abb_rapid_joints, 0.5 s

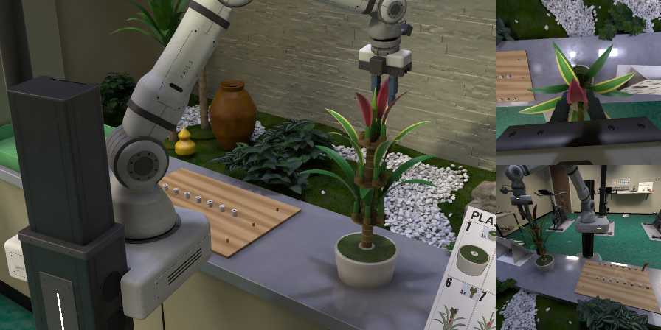R joints 39 28 82 3 66 -31, 533 -368 460, 10 -1 -99, -16 -99 -1, 28. Torso joints 484. Base. Camera -988 -831 999, 80 44 -41, 47 -88 -2
MoveAbsJ [39.0,27.7,81.6,3.5,65.9,-31.1], vmax, fine, tool0;
g_MoveTo 28.4;
Set_torso [484.3];
Set_base [0.0,0.0,0.0];

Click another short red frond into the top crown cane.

MoveAbsJ [39.0,27.9,81.5,3.3,65.9,-31.0], vmax, fine, tool0;
g_MoveTo 0.0;
Set_torso [483.4];
